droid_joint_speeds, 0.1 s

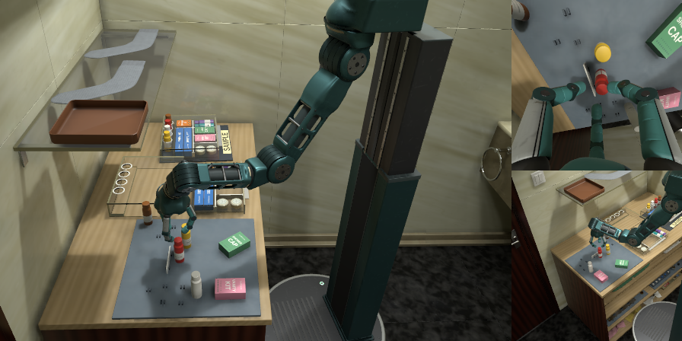R joints -14 28 77 -38 -89 -114, 559 49 123, 1 -1 -100, -55 84 -1, 40, tips 0 -28 152, 24 14 152, -25 14 152. Torso joints 752. Base. Camera 592 1033 1014, -22 -79 -57, -97 24 4

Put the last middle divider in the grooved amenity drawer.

[0.02, -0.02, -0.19, 0.06, 0.18, 0.12, 0.73, 0.000, 0.000, 0.000, 0.000, 0.000, 0.000, 0.000, 0.000, 0.000, 0.000, 0.000, 0.000, 0.00]
